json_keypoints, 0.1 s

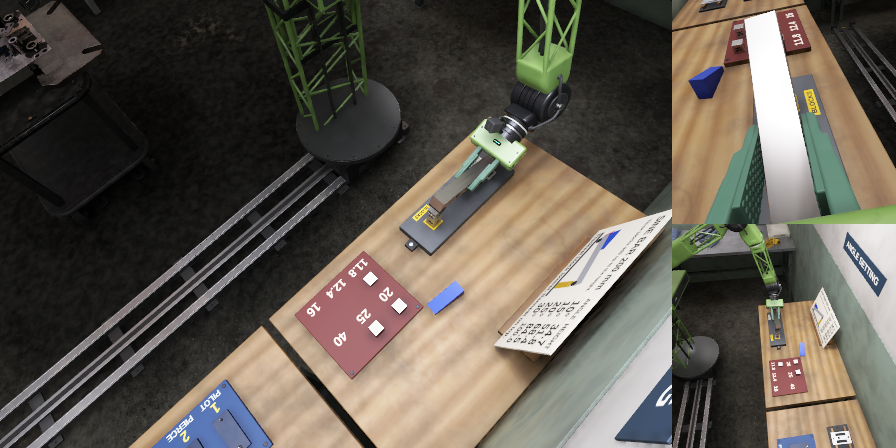R 848 -223 90, 5 -90 -43, -99 -10 9, 30. Base. Camera 1135 -650 931, -42 16 -89, 60 79 -14
{"arm": {"points": [841.4, -114.4, 141.4, 872.3, -220.3, 88.2, 823.2, -225.2, 92.4]}, "base": [0.0, 0.0, 0.000]}

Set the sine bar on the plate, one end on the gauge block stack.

{"arm": {"points": [840.2, -112.9, 137.5, 865.4, -219.6, 85.2, 827.8, -223.4, 88.4]}, "base": [0.0, -0.2, 0.000]}
